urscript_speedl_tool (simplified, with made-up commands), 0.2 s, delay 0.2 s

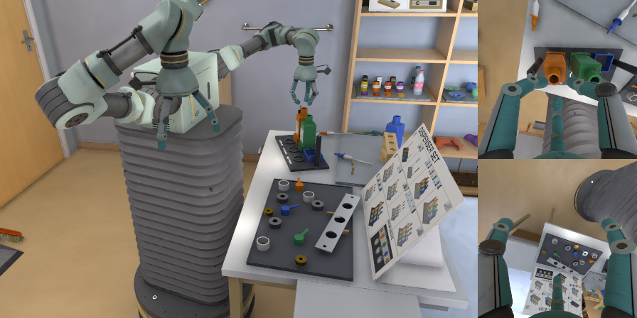R -143 362 836, 0 100 0, 39 0 92, 142, tips 0 -82 147, 71 41 147, -71 41 147. L 254 539 1507, 2 100 -1, 61 -1 -79, 36, tips 0 26 146, 22 -13 146, -22 -13 147. Base. Camera 1537, -1 47 88, 100 2 0

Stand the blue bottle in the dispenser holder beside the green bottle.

right: speedl(in_tool([0.002, 0.001, -0.001, 0.00, 0.00, 0.00]), a=5)
right: rq_move(0)
right: set_thumb([0.000, 0.000, 0.000])
right: set_index([0.000, 0.000, 0.000])
right: set_middle([0.000, 0.000, 0.000])
left: speedl(in_tool([0.000, 0.000, 0.000, 0.00, 0.00, 0.00]), a=5)
left: rq_move(191)
left: set_thumb([0.000, 0.000, 0.000])
left: set_index([0.000, 0.000, 0.000])
left: set_middle([0.000, 0.000, 0.000])
set_base([-0.021, 0.056, -0.44])
